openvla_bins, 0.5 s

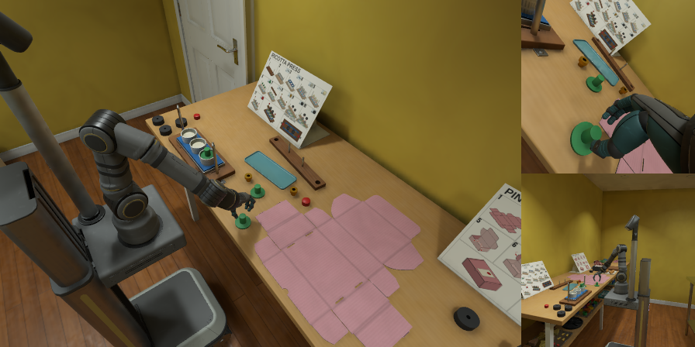R -63 131 1053, 1 71 70, 73 -48 48, 38, tips 13 14 104, 20 64 106, 5 65 105. Base. Camera 1780, 0 -71 -71

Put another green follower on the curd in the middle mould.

129 140 141 128 128 128 119 128 128 128 128 128 128 128 128 128 128 128 128
